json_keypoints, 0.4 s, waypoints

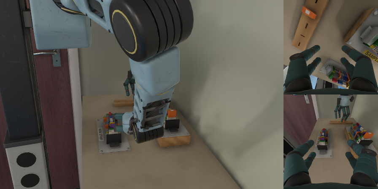R 224 -159 154, 13 90 -40, 99 -14 0, 81, tips 19 -49 131, 19 49 131, -19 49 131, -19 -49 132. L 355 165 98, -2 0 -100, 41 -91 -1, 52, tips 18 34 131, 19 -34 132, -19 -35 132, -19 35 132. Base. Camera -5 -832 542, 34 86 -39, 94 -35 3
{"right": {"points": [208.3, -267.2, 202.0, 174.0, -151.3, 153.3, 274.3, -165.8, 153.7], "thumb": [18.5, -48.8, 131.2], "index": [18.6, 48.7, 131.2], "middle": [-18.6, 48.7, 131.3], "ring": [-18.6, -49.4, 131.6]}, "left": {"points": [356.6, 164.5, 218.3, 369.2, 131.4, 98.1, 339.9, 197.7, 98.6], "thumb": [18.3, 34.5, 131.2], "index": [18.6, -34.2, 131.5], "middle": [-18.6, -34.5, 131.5], "ring": [-18.6, 35.1, 131.5]}, "base": [0.0, 0.0, 0.000]}

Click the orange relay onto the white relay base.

{"right": {"points": [208.5, -266.9, 202.0, 174.2, -151.0, 153.3, 274.5, -165.5, 153.6], "thumb": [18.5, -48.5, 131.0], "index": [18.6, 48.7, 131.1], "middle": [-18.6, 49.0, 131.3], "ring": [-18.6, -49.0, 131.4]}, "left": {"points": [431.8, 249.0, 205.1, 426.7, 213.0, 85.2, 436.0, 284.5, 85.0], "thumb": [18.3, 34.6, 131.2], "index": [18.6, -34.4, 131.5], "middle": [-18.6, -34.4, 131.6], "ring": [-18.6, 34.8, 131.5]}, "base": [0.1, 0.0, 0.000]}
